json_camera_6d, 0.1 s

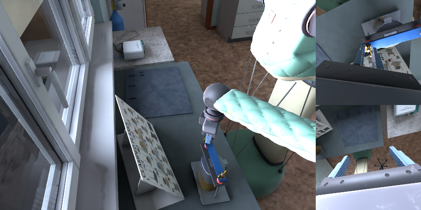R -24 -617 1036, 4 72 69, -16 -68 72, 110. L 196 124 831, 4 72 69, -39 65 -65, 20. Camera 882, -4 -72 -69
{"right": {"position": [-0.024, -0.617, 1.036], "rotation": [-0.985, 0.146, -0.088, -0.165, -0.678, 0.716], "gripper": 0.110}, "left": {"position": [0.196, 0.124, 0.831], "rotation": [0.920, 0.244, -0.306, -0.389, 0.648, -0.654], "gripper": 0.020}}

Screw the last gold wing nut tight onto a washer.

{"right": {"position": [-0.024, -0.617, 1.036], "rotation": [-0.985, 0.146, -0.089, -0.165, -0.677, 0.717], "gripper": 0.110}, "left": {"position": [0.195, 0.125, 0.831], "rotation": [0.766, 0.424, -0.483, -0.641, 0.550, -0.535], "gripper": 0.019}}
